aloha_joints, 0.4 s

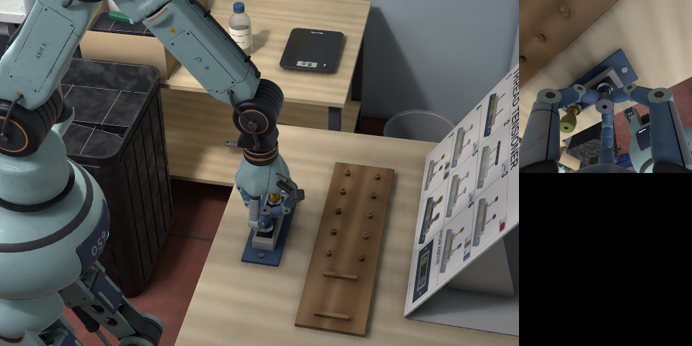R joints -1 19 116 -1 38 156, 419 4 64, 0 0 -100, -91 -42 0, 17, tips 0 -18 132, 16 6 132, -11 10 131. Torso joints 292. Base. Camera 718 -1069 1182, -20 71 -67, 97 24 -4
[-0.012, 0.330, 2.031, -0.010, 0.659, 2.724, 0.12, 0.000, -0.018, 0.132, 0.016, 0.006, 0.132, -0.011, 0.010, 0.131, 0.292, 0.000, 0.000, 0.000]

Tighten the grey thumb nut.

[-0.013, 0.332, 2.028, -0.011, 0.663, 2.731, 0.33, 0.000, -0.033, 0.135, 0.031, 0.017, 0.136, -0.030, 0.018, 0.135, 0.292, 0.000, 0.000, 0.000]
